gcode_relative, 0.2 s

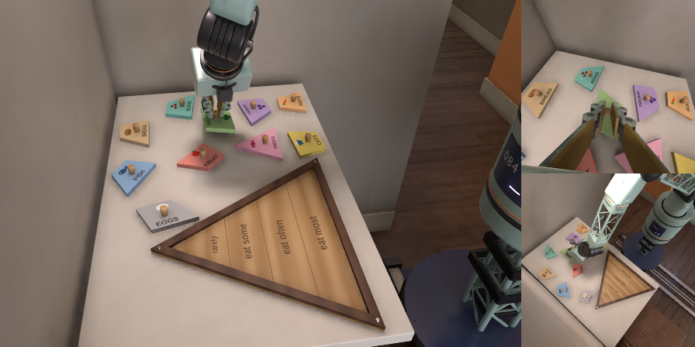R 764 -334 72, 7 -56 -82, -99 -12 0, 14. Camera 787 665 698, -11 -75 -65, -99 14 0

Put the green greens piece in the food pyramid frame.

G91 G1 X-8.2 Y24.6 Z6.5 A0.3 B-0.5 C7.8 S0.3
